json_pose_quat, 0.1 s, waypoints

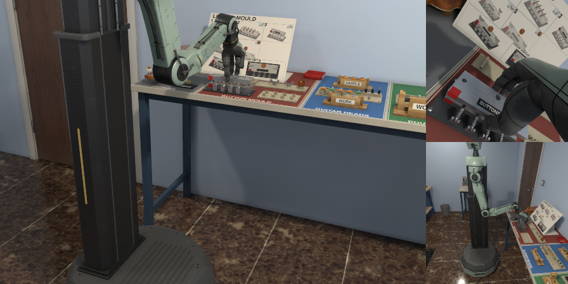R 165 530 63, 1 0 -100, 1 100 0, 50, tips 19 23 149, 31 92 150, 8 92 150, -13 51 67. Base. Camera 758 -1225 555, -33 86 -40, 93 36 2
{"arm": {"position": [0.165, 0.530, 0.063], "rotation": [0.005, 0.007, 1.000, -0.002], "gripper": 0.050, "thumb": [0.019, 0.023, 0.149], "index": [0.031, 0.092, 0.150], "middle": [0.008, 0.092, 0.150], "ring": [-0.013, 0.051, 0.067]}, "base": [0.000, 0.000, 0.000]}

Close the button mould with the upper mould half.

{"arm": {"position": [0.165, 0.530, 0.049], "rotation": [0.002, 0.011, 1.000, 0.000], "gripper": 0.035, "thumb": [0.022, 0.053, 0.141], "index": [0.030, 0.075, 0.147], "middle": [0.007, 0.077, 0.146], "ring": [-0.013, 0.051, 0.068]}, "base": [0.000, 0.000, 0.001]}
